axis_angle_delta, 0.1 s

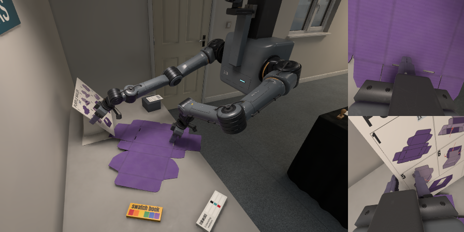R 838 -249 161, 60 -35 -72, -50 -87 0, 42. L 446 -47 20, 33 -22 -92, -55 -83 0, 0. Base. Camera 825 726 760, -38 -75 -55, -90 44 2

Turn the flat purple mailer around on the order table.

right position: -0.2 -0.4 -0.4; rotation: 0.34 0.49 -0.80 0.3; gripper: 4.2
left position: -0.9 0.2 -1.3; rotation: 0.42 0.89 -0.16 1.4; gripper: 0.5
base: 0.0 0.0 0.0
